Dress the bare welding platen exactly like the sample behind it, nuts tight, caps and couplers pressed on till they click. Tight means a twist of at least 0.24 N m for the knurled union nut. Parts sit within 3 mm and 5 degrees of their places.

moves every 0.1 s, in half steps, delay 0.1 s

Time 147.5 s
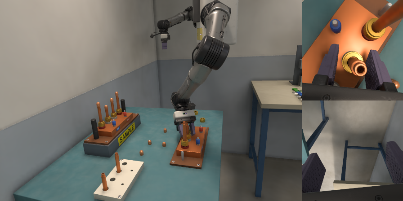C517 R524528684500600500507500600094e589462730 L531612464514577438403500477041e550518440

L506500504500378500500
L504498505500380500480
L504498505502396499500
L502500504502418499500
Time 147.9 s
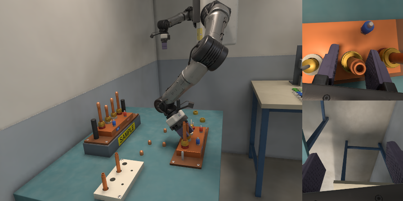C517 R524528684500600500507500600094e589463730 L532612465557576470455500411041e549519441

L501500502500464500500
L499500498500518500500
L498500496500568500500
L498500494500600500500
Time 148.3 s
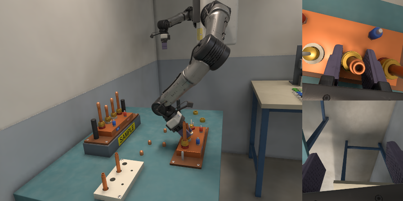C517 R524528684500600500507500600094e589463730 L532612466562576482472500404031e550518440

L495500493500614500500e490504507
L494500496500618500500e494498502
L492500497500620500500
L492500497500620500500
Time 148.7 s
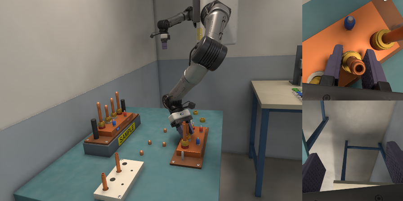C517 R524528684500600500507500600094e589462730 L531612464525576440408500461031e548519441

L491500499500620500500
L492500501500620500500
L491500504500620500500
L492500506500620500500
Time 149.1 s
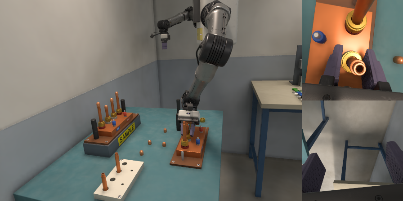C517 R524528684500600500507500600094e589462730 L530612464470576443411500546031e553516438

L492500506500620500500e530452474
L494500507500620500500
L495500509498616501500
L500498511498610501500
